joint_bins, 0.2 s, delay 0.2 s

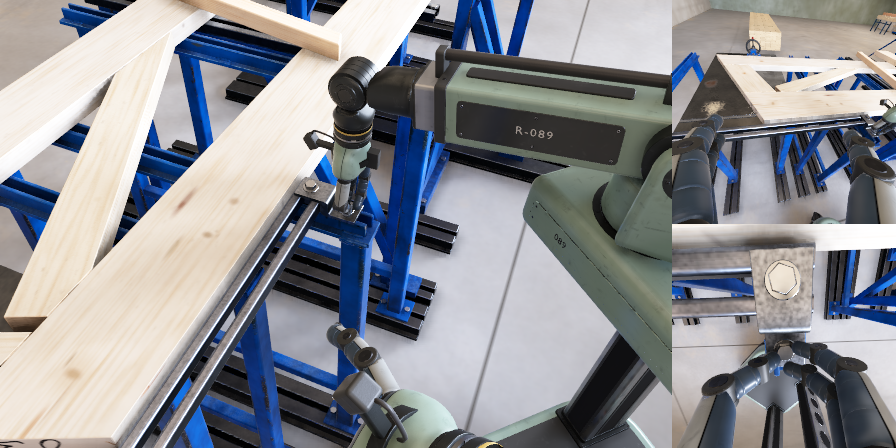R joints 48 82 14 0 -82 86, 335 -492 55, 0 0 -100, -70 -72 0, 7, tips 0 -13 145, 12 17 147, -12 6 143. L joints -4 103 19 51 -68 34, 586 -43 346, 45 -76 -48, -84 -54 5, 126, tips 0 75 145, 12 -74 147, -12 -74 147. Torso joints 677. Camera 634 165 782, -26 -63 -73, -93 37 1

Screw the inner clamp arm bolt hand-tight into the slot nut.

127 128 129 128 128 169 0 128 130 127 128 127 128 128 127 127 128 128 128 128 128 128 255 128 128 128 128 128 128 128 128 128 128
